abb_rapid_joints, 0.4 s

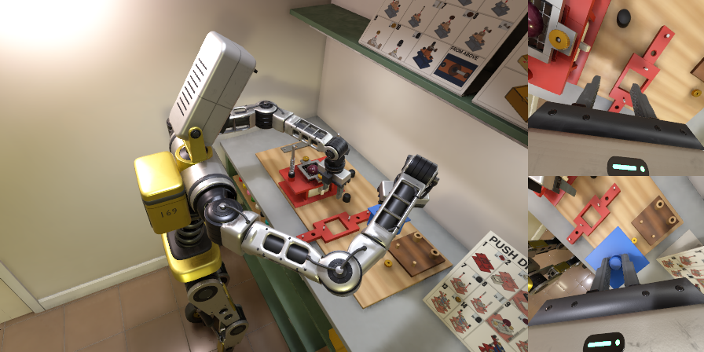R joints 90 58 -62 83 97 -102 -32, 498 -322 314, 15 27 -95, 86 -50 -1, 21. L joints 90 -2 -94 65 85 -85 83, 507 -54 148, 13 4 -99, 28 -96 0, 54. Torso joints 479. Base. Camera -76 -742 987, 30 68 -66, 91 -41 0
T_ROB_R: MoveAbsJ [89.7,57.6,-62.0,82.7,97.0,-102.5,-31.8], vmax, fine, tool0;
T_ROB_R: g_MoveTo 21.1;
T_ROB_L: MoveAbsJ [90.5,-1.8,-94.5,64.5,84.9,-85.2,83.2], vmax, fine, tool0;
T_ROB_L: g_MoveTo 53.6;
Set_torso [478.8];
Set_base [0.0,0.0,0.0];

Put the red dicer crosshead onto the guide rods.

T_ROB_R: MoveAbsJ [90.4,57.3,-61.9,82.3,97.1,-103.2,-31.7], vmax, fine, tool0;
T_ROB_R: g_MoveTo 11.4;
T_ROB_L: MoveAbsJ [84.8,-13.7,-99.5,54.0,79.4,-76.9,71.8], vmax, fine, tool0;
Set_torso [475.0];
